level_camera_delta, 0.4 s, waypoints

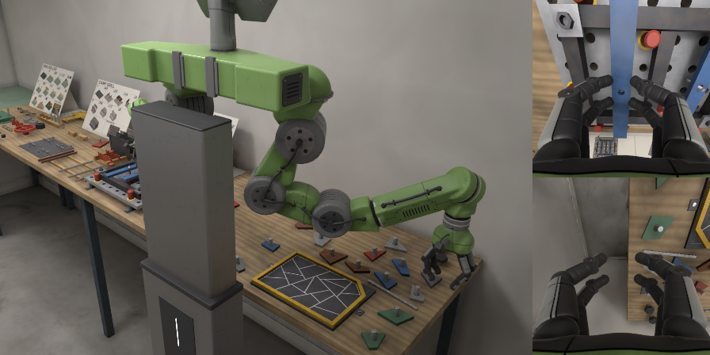R 453 715 977, 0 100 0, -74 0 67, 38, tips 19 -27 146, 18 27 146, -18 27 146, -18 -27 146. L -489 767 1779, 0 100 0, -74 1 67, 22, tips 18 19 146, 18 -19 146, -18 -19 146, -18 19 145. Base. Camera 873, 0 41 91, 100 0 0

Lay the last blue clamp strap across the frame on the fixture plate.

R500500500500500500501t500500500i500500500m500500500r500500500 L499505501500500501485t500479491i500529486m500529485r500471486 B500500500
